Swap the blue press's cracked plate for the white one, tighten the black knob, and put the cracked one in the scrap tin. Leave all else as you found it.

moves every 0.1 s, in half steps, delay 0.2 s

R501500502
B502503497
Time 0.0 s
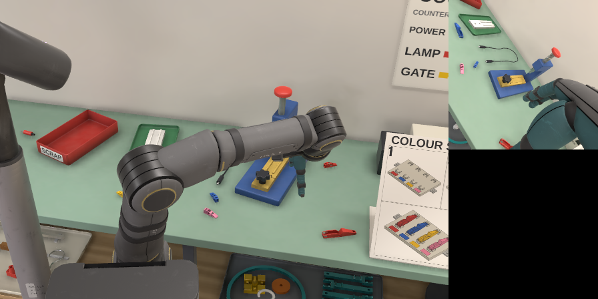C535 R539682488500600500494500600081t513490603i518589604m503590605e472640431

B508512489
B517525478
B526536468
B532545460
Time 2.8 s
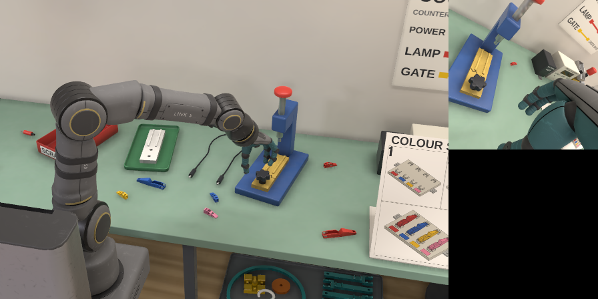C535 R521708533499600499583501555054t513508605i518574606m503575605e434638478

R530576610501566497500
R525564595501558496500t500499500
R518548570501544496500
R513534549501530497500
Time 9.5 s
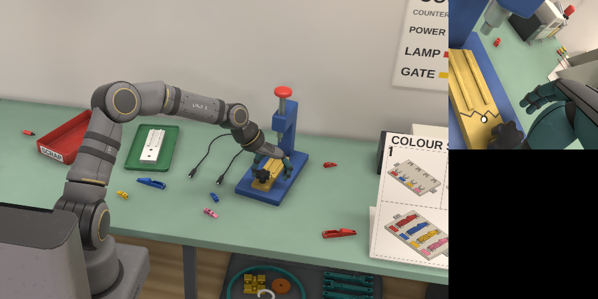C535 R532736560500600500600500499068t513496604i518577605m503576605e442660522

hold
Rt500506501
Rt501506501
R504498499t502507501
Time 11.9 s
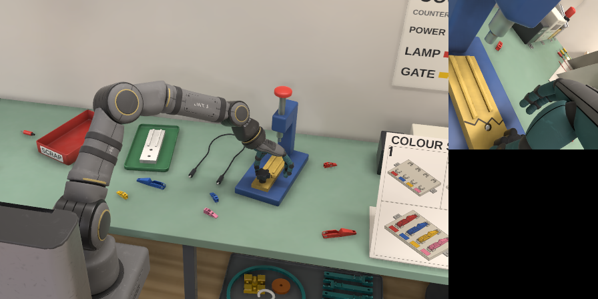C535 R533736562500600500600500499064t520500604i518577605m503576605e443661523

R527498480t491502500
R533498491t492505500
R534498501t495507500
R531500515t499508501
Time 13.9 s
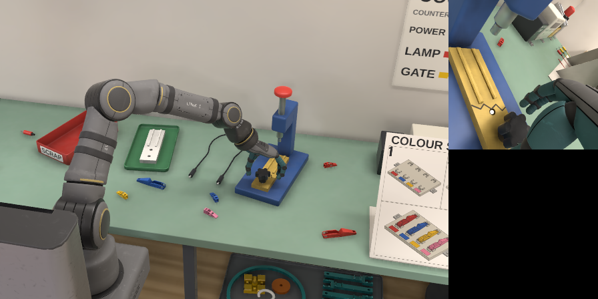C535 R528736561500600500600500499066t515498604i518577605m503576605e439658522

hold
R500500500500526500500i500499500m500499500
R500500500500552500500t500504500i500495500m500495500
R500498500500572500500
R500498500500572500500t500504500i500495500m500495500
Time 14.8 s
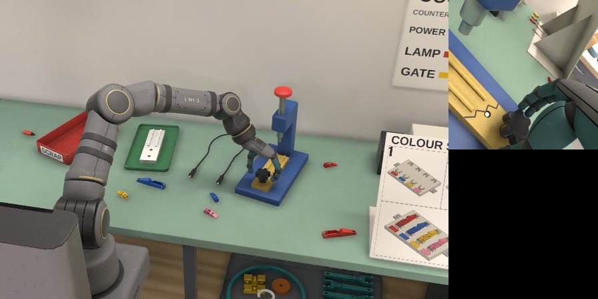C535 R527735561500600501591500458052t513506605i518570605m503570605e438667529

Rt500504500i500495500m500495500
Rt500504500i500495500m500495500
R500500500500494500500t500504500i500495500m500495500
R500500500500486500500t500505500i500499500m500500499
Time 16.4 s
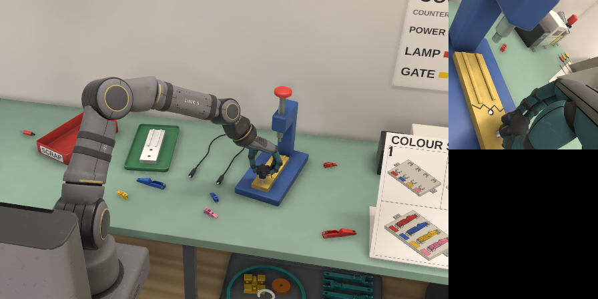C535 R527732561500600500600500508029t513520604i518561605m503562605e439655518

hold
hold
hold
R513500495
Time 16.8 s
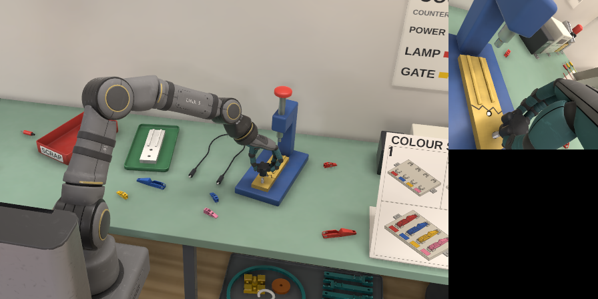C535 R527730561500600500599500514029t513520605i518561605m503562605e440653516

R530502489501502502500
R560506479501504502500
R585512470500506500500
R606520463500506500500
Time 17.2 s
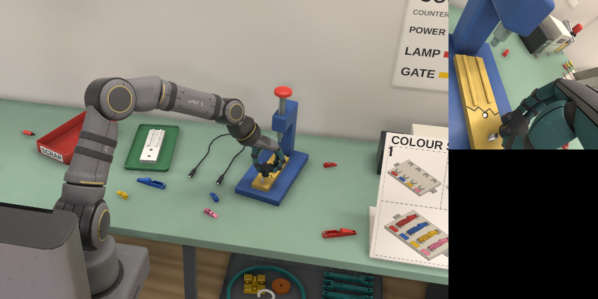C535 R530730560500600500599500513029t513520605i518561605m503561605e441654516

R615530460500506500500
R605540461500506500500
R586548468
R557550480501504497500
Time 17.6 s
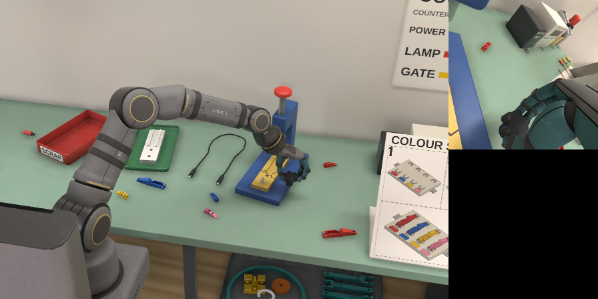C535 R547734554499600499600501510029t513520605i518561605m503561605e453660517

R534548488
R516538497
R506528498t500512497i500492498m500495499
R502516499t500504499i500497499m500498499
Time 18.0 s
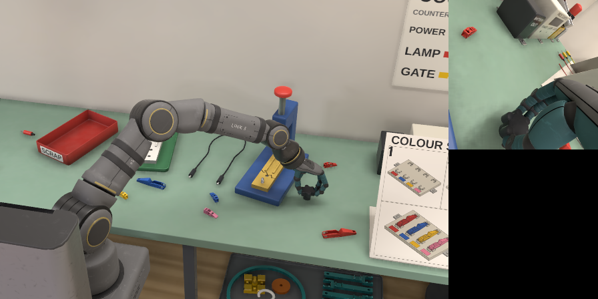C535 R557742550500600500600500507029t513520605i518561605m503561605e462667517

Rt500499500i500501500m500501500
R500502500500498500500t500499500
Rt500499500i500502500m500502500
Rt500498500i500503500m500503500
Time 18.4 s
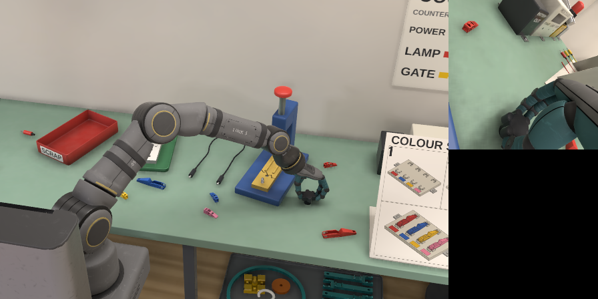C535 R557745550500600500600500507032t513518605i518562605m503562605e464669518

Rt500494500i500506500m500506500
Rt500488500i500510500m500510500
hold
hold
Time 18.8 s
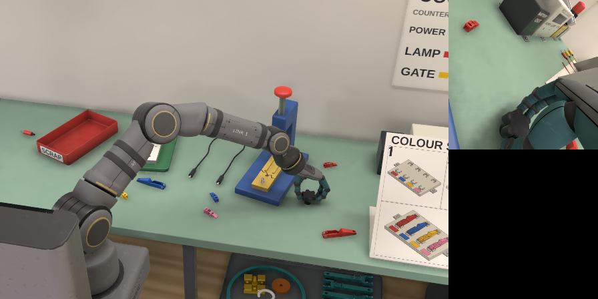C535 R557745550500600500600500508041t512514605i518567605m503567606e464669518

hold
R500488500
R499474503500502500500
R489456512502508499500
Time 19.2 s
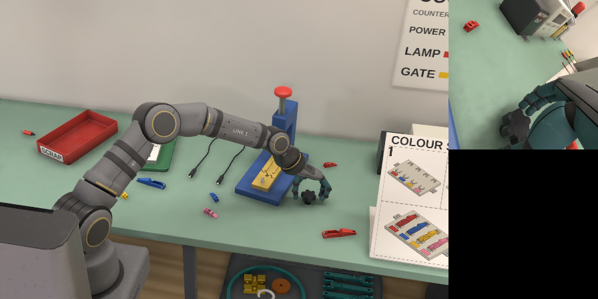C535 R557745550500600500600500508056t512506605i518573605m503574605e464669518

R473446526504516501500
R449452549509532501500
R428464572513546500500
R411482591515556499500
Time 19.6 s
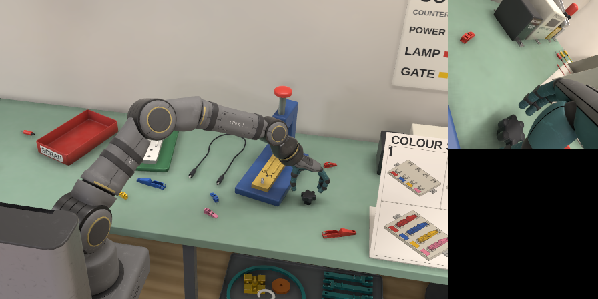C535 R555738552500600502600500503056t512505605i518573605m503574605e461667518

R406494594514560497500
R415510585513554495500
R433522568509544497500
R458534542506526498500
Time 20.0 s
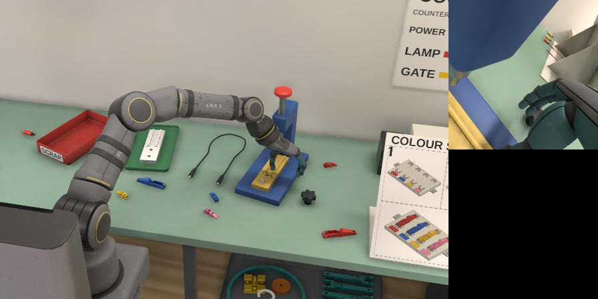C535 R541735567502600510596501472056t512505605i518573605m503574605e450669527

R479538520t500503500i500497500m500497500
R495534504502504499500t500505500i500495500m500495500
R500524500t500505500m500495500
Rt500504500i500495500m500495500
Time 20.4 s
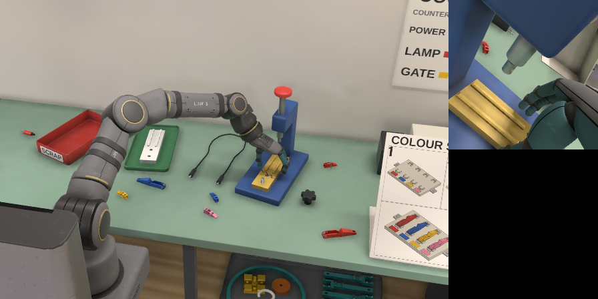C535 R534741574506599513590500457053t512507605i518572605m503572605e444676532

R500504500t500504500i500495500m500495500
Rt501500500i500499500m500499500
Rt501507499i500496499m500498499
Rt501515498i500491499m500496499
Rt501520497i499488499m500493499
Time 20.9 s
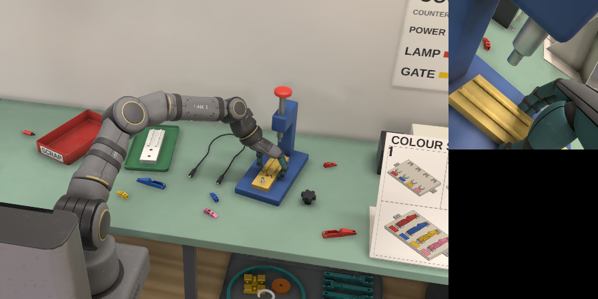C535 R534743574506599513590500457045t513511604i518568605m503568605e444677533

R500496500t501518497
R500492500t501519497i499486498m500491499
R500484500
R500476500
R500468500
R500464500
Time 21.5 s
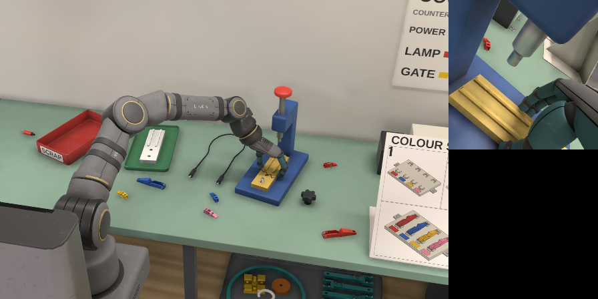C535 R533742574506599513590500457043t513512605i517567605m503567606e444676533

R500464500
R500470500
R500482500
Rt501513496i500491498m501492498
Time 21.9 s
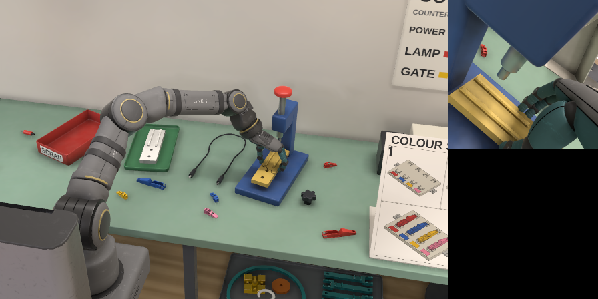C535 R533737574506599513590500457043t513511605i517567605m503567606e444674532

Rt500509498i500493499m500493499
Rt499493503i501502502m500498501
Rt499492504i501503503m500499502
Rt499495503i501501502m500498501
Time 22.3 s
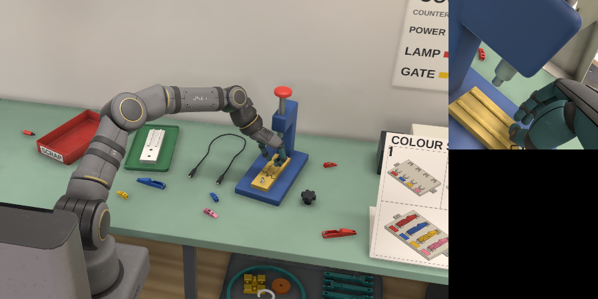C535 R533734574506599513590500457005t514534600i517550603m504555603e444673531

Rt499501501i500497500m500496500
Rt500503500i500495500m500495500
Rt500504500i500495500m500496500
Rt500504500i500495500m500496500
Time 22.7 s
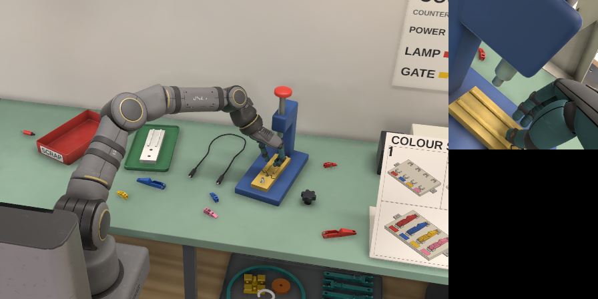C535 R533734574506599513590500457012t513528604i518551605m503553605e444673531

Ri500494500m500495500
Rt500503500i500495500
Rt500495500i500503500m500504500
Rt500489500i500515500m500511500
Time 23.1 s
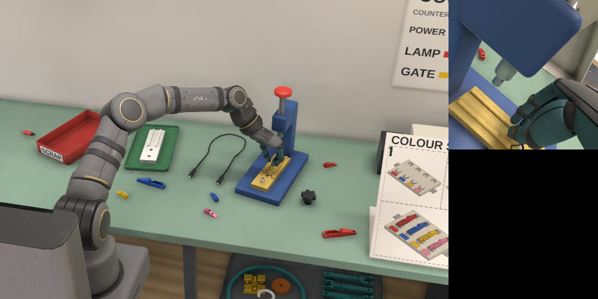C535 R533734574506599513590500457002t513532604i518545606m503547605e444673531

Rt500484500i500518499m500516500
R500502500t500482500i500520499m500517500
R502504499t500482500i500518500m500518500
R502506499500502500500t500487500
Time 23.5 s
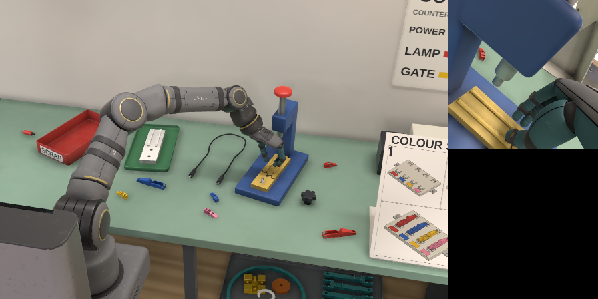C535 R533734574506599513590500457020t513523604i518555606m503556605e444673531

R502506499
R500506500m500502500
R499506498
R499506498
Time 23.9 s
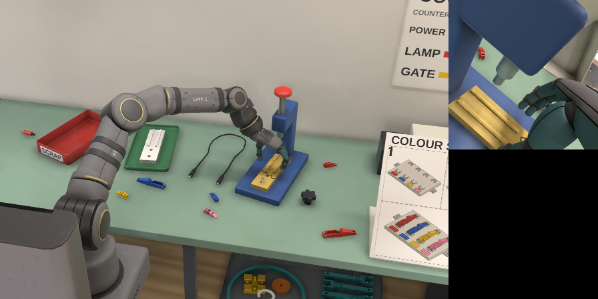C535 R534735574506599513590500456054t513506605i518573606m503573605e444674532

R502506499498502501500
R502506499
R502508499
R500512500
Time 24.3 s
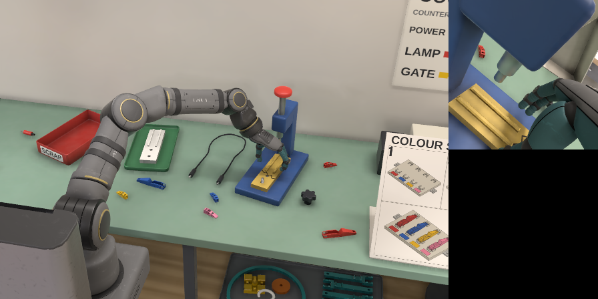C535 R534736574506599513590500456056t513505604i518573606m503574605e444674532

R500518500
R500522500
R501524497t500504500i500498500m500497500
R502522499t500506500i500496500m500495500
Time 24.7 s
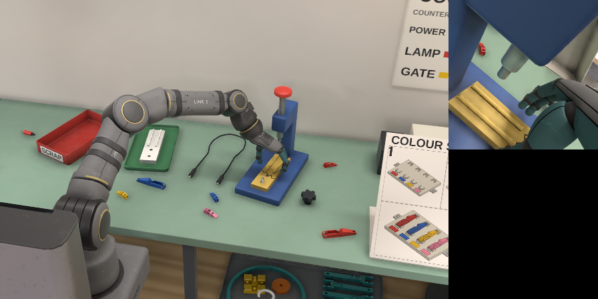C535 R534738574506599512589500455056t513505604i518573606m503574605e444676532

R500516500m500495500
Rt500505500i500496500m500495500
R500504500t500504500i500496500m500495500
Rt500499500i500501500m500501500
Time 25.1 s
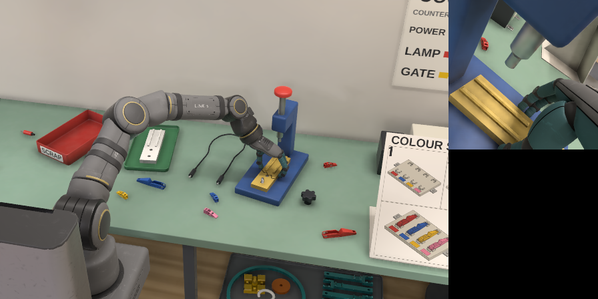C535 R534742574506599512589500455048t513510604i518570606m503570605e445677533

Rt500506499i500496499m500498499
Rt501514498i499492499m500496499
Rt501519497i499488499m500493499
Rm500493499
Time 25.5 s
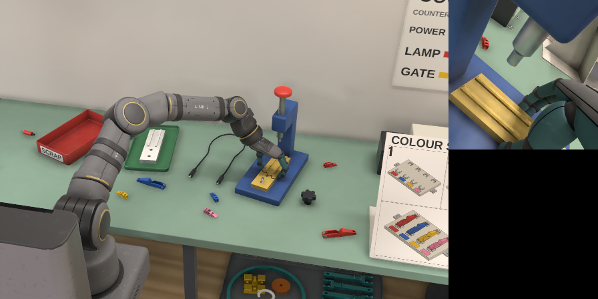C535 R534743574506599512589500455044t513512604i518568605m503569605e445677533

R500498500t501519497i500487499m500491499
R500494500i500487498
R500490500
R500484500
R500476500
R500468500
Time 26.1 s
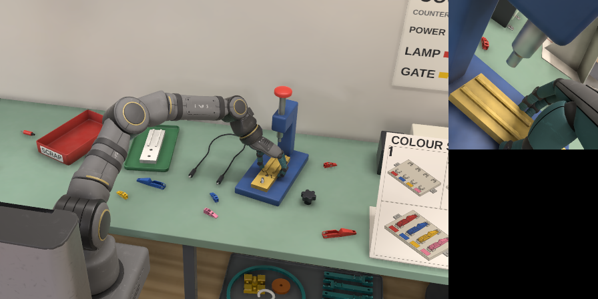C535 R534742574506599512589500455043t513512604i518567605m503567605e444677533

R500462500
R500464500
R499472498
R500482500
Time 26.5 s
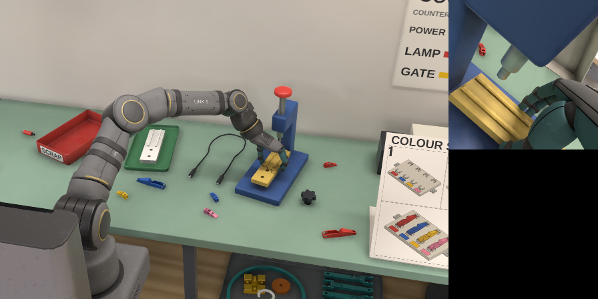C535 R534737574506599512589500455043t512512604i518567605m503567605e444675532

hold
hold
hold
R496498489
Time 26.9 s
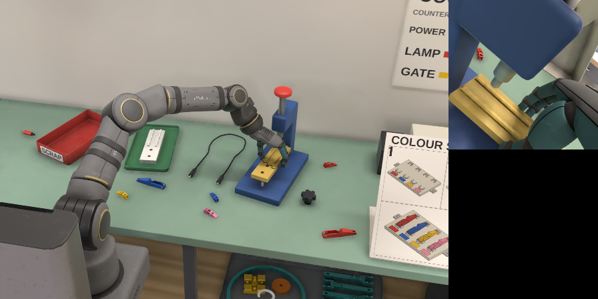C535 R534734574506599512589500455043t513512604i518567605m503567605e444674531

R490498478
R478496457
R466494444
R445494433
R422494434
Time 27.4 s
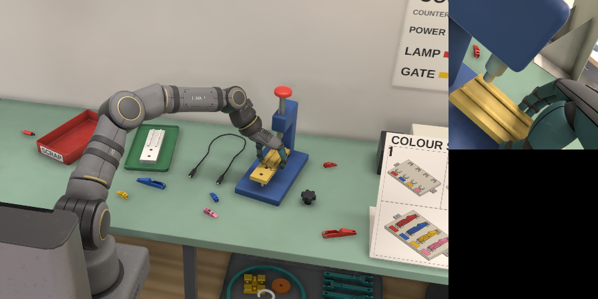C535 R532734571506599512589500455043t513512604i518567605m503567605e442671531

R390496447
R369498463498502501500
R352502476
R346506484
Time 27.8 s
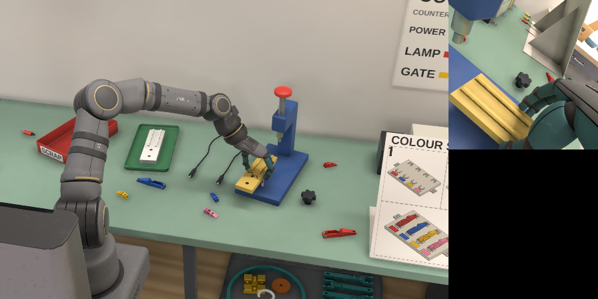C535 R521733560506599513590500455043t513512604i518567605m503567605e430661526

R351514486497502503500
R363522489
R387536491
R411548493498502501500
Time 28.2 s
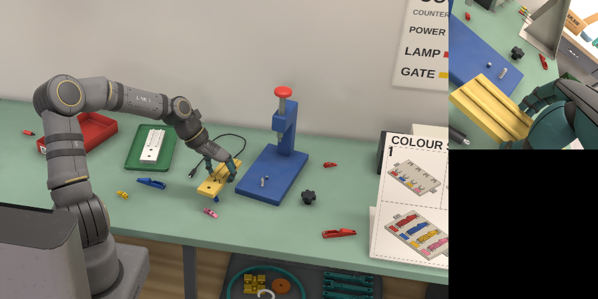C535 R495734557506599512589500455043t513512604i518567605m503567605e412655517

R444554496
R470554498
R489544500
R498532501t502515498i500491499m500494499
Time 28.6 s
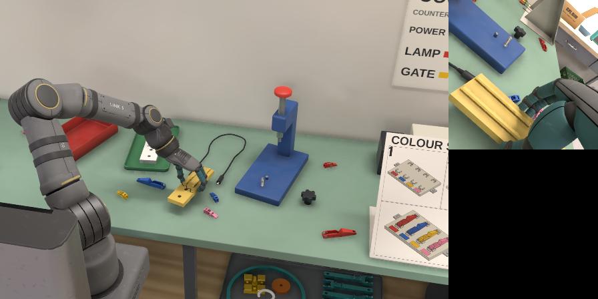C535 R478741555506599512589500454043t513512605i518567605m503567605e402656513

R500518500t501505500i500497500m500498500
Rt500499500i500501500m500501500
R500502500i500501500
Rt499499500i500502500m500502500
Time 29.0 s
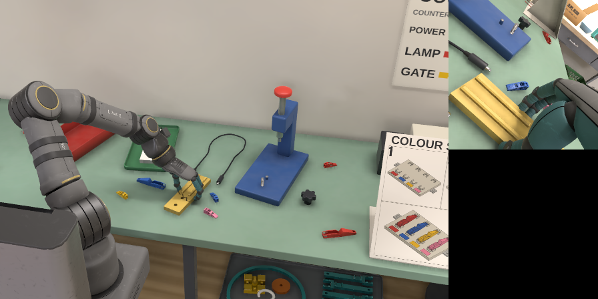C535 R477748555505599511589500454044t513511605i518567605m503567605e401659516

Rt499498500i500502500m500503500
Rt500494500i500506500m500506500
Rt500495500i500504500m500504500
Rt500497500
hold
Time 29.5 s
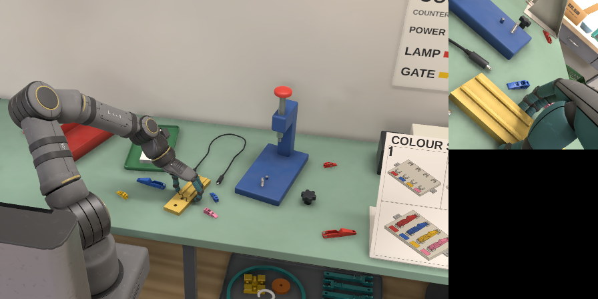C535 R477748555505599511589500454051t512508605i518571606m503571606e401659516

R503490501
R501478504
R495454515500498500500
R485436529500494500500
R470426555500488500500
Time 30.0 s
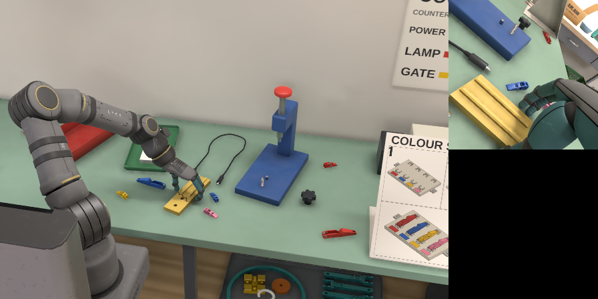C535 R477747555505599511589500454057t512505605i518574606m503574605e401658516

R458428580500482500500
R444446606500478500500
R435466622500474500500
R430486633502472499500
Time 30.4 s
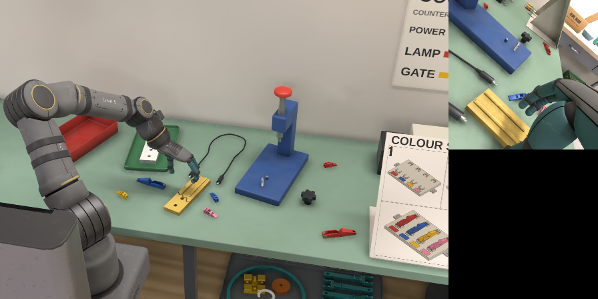C535 R473736563505599512591500459057t512505605i518574606m503574605e400655512

R427498636502472499500
R428508633502472499500
R432516628503474501500
R440524612503476501500
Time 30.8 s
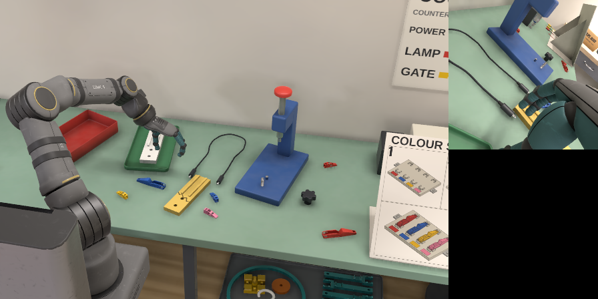C535 R461731584504599512596500473057t512505605i518574606m503574605e399660517

R451530596503478501500
R465526569503484501500
R476520547503490501500
R488512525503494501500
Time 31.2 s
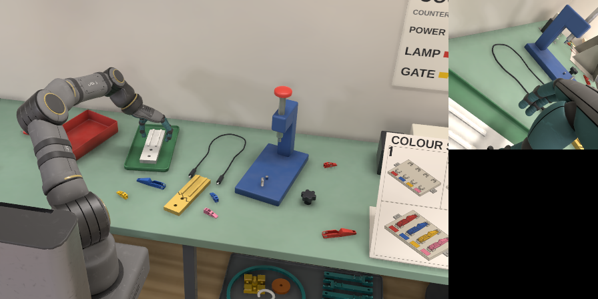C535 R450735604502599513599500487057t512505605i518574606m503574605e401670526

hold
hold
hold
hold
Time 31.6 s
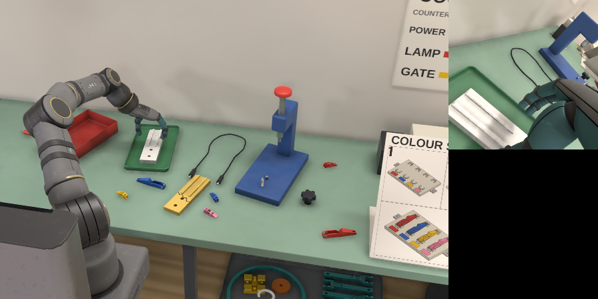C535 R447738611501599514600500492057t512505605i518574606m503574605e402674529

hold
hold
R504496501
hold
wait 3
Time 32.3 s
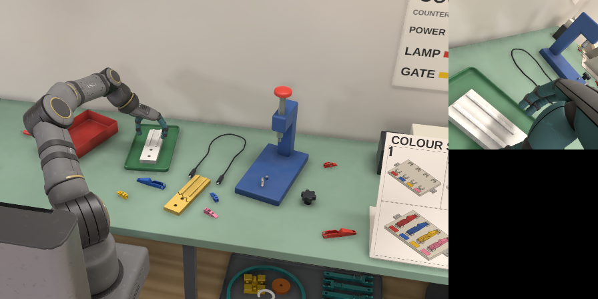C535 R447737611501599514600500492057t512505605i518574606m503574605e402674529

R502508499
R502516499
R504530499
R504538499
R503542497
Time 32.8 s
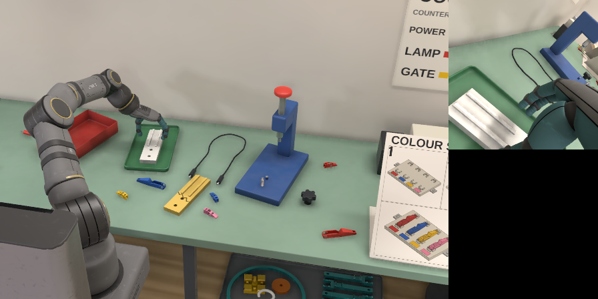C535 R447739611501599514600500492057t512505605i518574606m503574605e402675529

R501538497t500502500i500498500m500497500
R502526499t500504500i500496500m500495500
R502516499t500504500i500496500m500495500
Rt500504500i500496500m500495500
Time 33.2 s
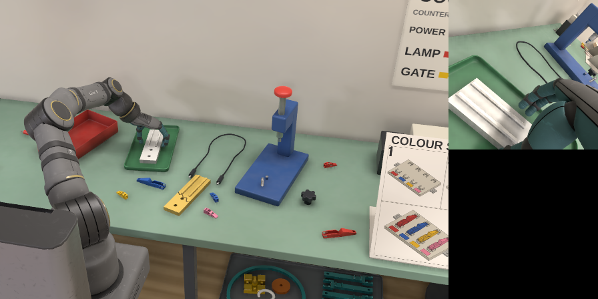C535 R447745610501599514600500492055t513505605i518573606m503572606e402677530

R502504499t500504500i500495500m500495500
Rt500504500i500495500m500499500
Rt500499500i500498500
Rt500506499i500496499m500497499
R500498500t501514499i499492499m500494499
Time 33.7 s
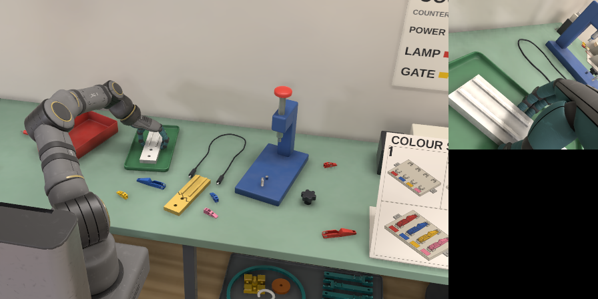C535 R447747610501599514600500492046t513509605i518567605m503568605e402678530

R500494500t501520497i499488498m500492498
R500484500
R502464499t501520496i500487498m501491498
R502446499
R502440499
R502448499
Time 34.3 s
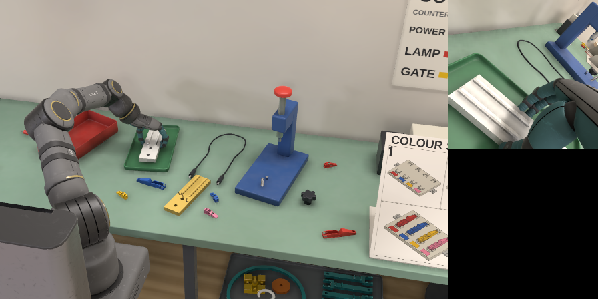C535 R447745611501599514600500492043t513511605i517566605m503567605e402677530

R502466499
hold
hold
hold
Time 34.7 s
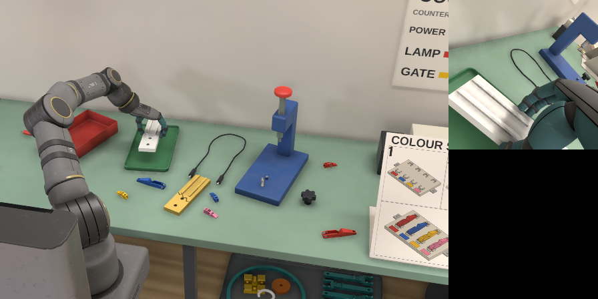C535 R447736610501599514600500492043t513511604i518566605m504567605e402674529

hold
R514492491500502500500
R529486481500504500500
R559478462500508500500
R585476447500512500500
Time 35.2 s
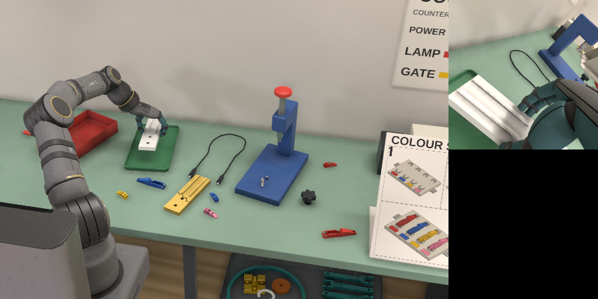C535 R448736610501599514600500492043t513511604i518566605m504567605e402673528

R611480429500516500500
R628484417500518500500
R638492411500518500500
R642496408500518500500
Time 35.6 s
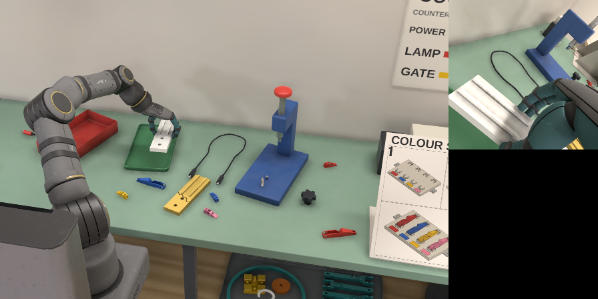C535 R460732603502599514599500486043t513511604i518566605m504567605e405668526

R642498408499518498500e540482499
R642498408499520498500
R640498409501520497500
R640498411502520499500
